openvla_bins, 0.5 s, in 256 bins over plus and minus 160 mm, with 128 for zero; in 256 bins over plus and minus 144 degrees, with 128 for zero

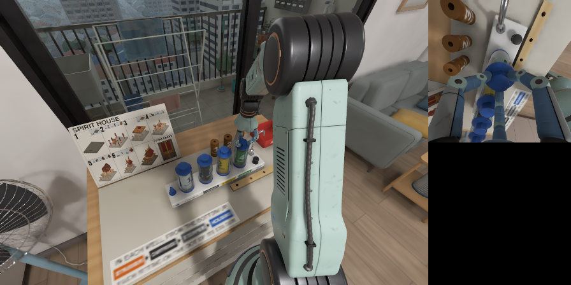R 127 -5 773, 0 70 72, 27 69 -67, 32, tips 0 -24 146, 21 11 146, -21 12 146. Base. Camera 749, 0 -70 -71

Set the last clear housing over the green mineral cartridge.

127 127 130 128 116 116 76 128 106 136 153 142 140 104 141 140 128 128 128
